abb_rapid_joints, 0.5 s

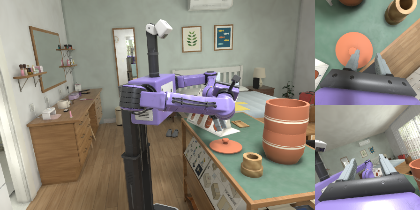R joints 132 68 42 105 66 -83 107, 475 -180 466, -3 92 40, 96 14 -25, 66. L joints 95 37 80 125 -85 -88 -85, 436 42 149, 34 -13 -93, -37 -93 0, 46. Torso joints 829. Base. Camera 547 -1160 601, -38 89 -25, 93 37 -6
T_ROB_R: MoveAbsJ [131.8,68.1,42.3,105.0,66.5,-83.0,107.1], vmax, fine, tool0;
T_ROB_R: g_MoveTo 66.1;
T_ROB_L: MoveAbsJ [94.7,37.4,80.1,124.6,-85.5,-87.8,-84.7], vmax, fine, tool0;
T_ROB_L: g_MoveTo 46.2;
Set_torso [828.9];
Set_base [0.0,0.0,0.0];

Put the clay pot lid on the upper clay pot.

T_ROB_R: MoveAbsJ [131.9,68.6,42.1,105.1,66.2,-83.2,107.4], vmax, fine, tool0;
T_ROB_L: MoveAbsJ [94.9,36.9,80.1,124.4,-85.2,-88.0,-84.4], vmax, fine, tool0;
Set_base [0.0,0.0,8.2];
